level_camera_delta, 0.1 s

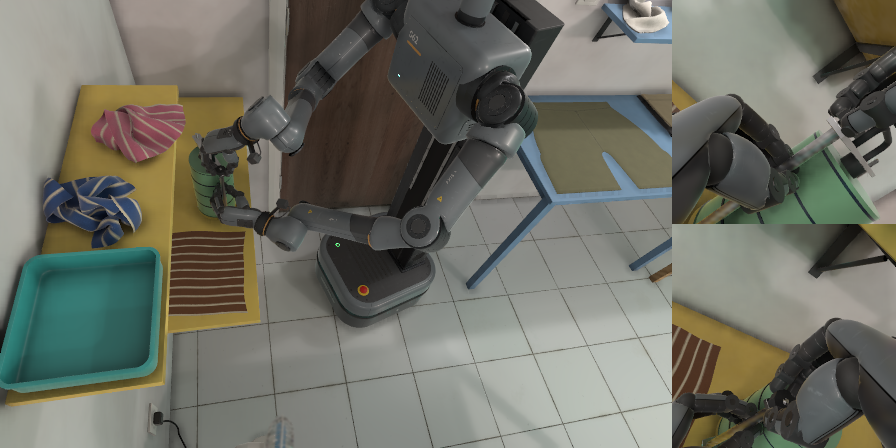R -179 796 678, -5 100 1, -99 -5 14, 15, tips 17 29 123, 25 59 125, 6 62 124, -14 43 56. L -180 878 688, -48 -1 88, 88 1 48, 0, tips 17 -41 122, 24 -52 123, 6 -52 123, -13 -54 120. Base. Camera 1026, 11 82 56, 99 -14 0

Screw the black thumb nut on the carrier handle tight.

R501499500500500500501t500499500i500501500m500501500r500500500 L500499500500500500500t505477489i499514494m500500501r500505498 B500500500
